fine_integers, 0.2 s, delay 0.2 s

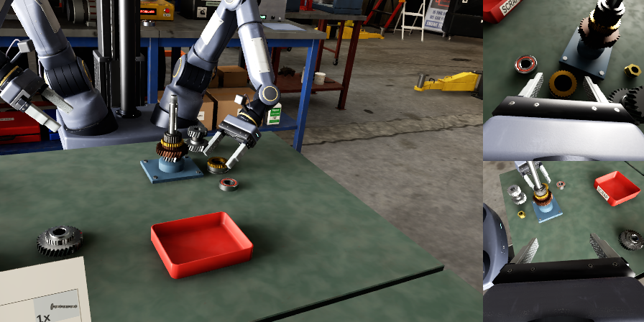R 442 -263 971, 26 72 -64, 94 -34 0, 105. L 477 130 837, 26 -72 -64, -94 -34 0, 81. Base. Camera 1486 -346 1362, -79 43 -43, 43 90 10
44240,-26276,97086,-20268,-14206,-9497,10500,47741,12951,83740,20223,-14247,9411,8114,0,0,0

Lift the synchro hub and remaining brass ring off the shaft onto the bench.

44244,-26262,97079,-20266,-14203,-9498,10500,45629,9357,91261,20212,-14267,9416,7960,-9,-14,1
